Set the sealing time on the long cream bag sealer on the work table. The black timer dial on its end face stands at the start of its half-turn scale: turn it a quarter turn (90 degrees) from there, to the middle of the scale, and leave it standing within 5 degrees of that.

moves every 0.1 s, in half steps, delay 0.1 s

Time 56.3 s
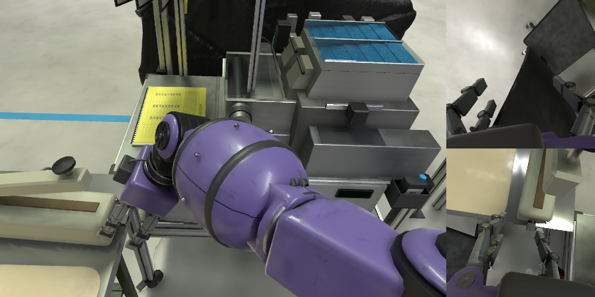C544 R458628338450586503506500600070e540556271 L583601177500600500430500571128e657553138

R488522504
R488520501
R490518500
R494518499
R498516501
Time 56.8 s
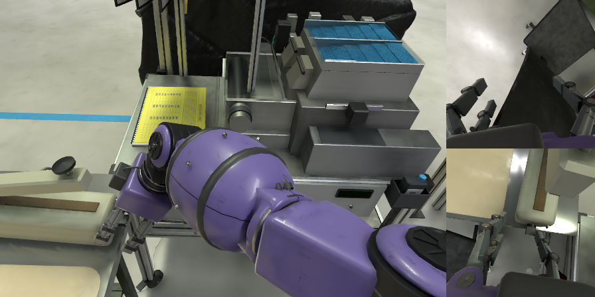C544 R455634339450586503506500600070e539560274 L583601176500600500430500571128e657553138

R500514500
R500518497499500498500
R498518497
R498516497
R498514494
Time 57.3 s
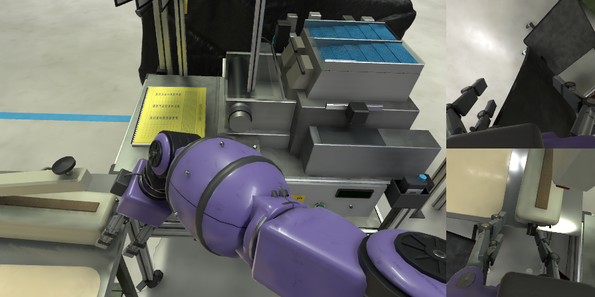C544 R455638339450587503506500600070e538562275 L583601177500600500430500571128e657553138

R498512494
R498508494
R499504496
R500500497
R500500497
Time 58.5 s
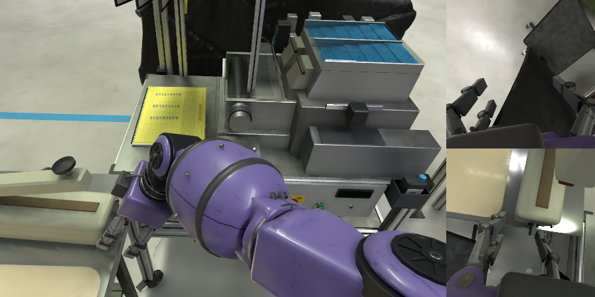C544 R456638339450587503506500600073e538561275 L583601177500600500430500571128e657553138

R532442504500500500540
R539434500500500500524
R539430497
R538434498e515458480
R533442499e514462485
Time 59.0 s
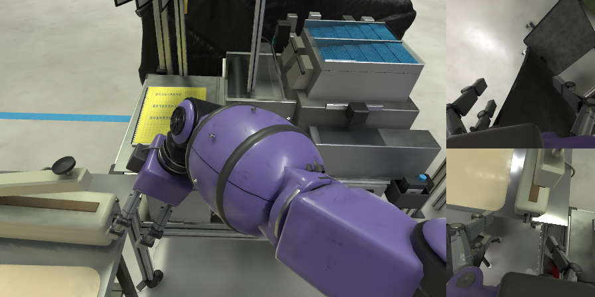C544 R466620340450586503506500600128e542548269 L583601176500600500430500571128e657553138

R524458500e512472486
R514474500e507484493
R507488500e503492498
hold
hold
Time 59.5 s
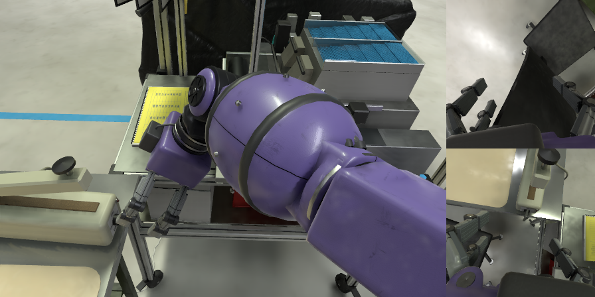C544 R471612340450587503506500600128e544544267 L583601177500600500430500571128e657553138

hold
hold
hold
hold
hold
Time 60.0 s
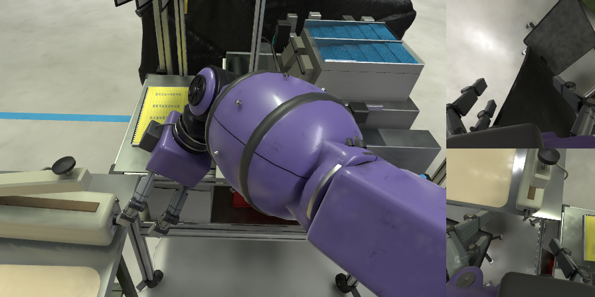C544 R471612340450587503506500600128e544544267 L583601177500600500430500571128e657553138

hold
hold
hold
hold
hold
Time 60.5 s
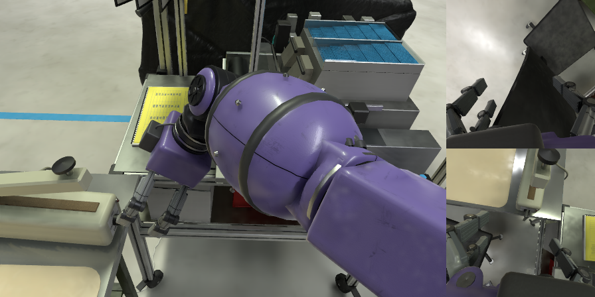C544 R471612340450587503506500600128e544544267 L583601177500600500430500571128e657553138

done
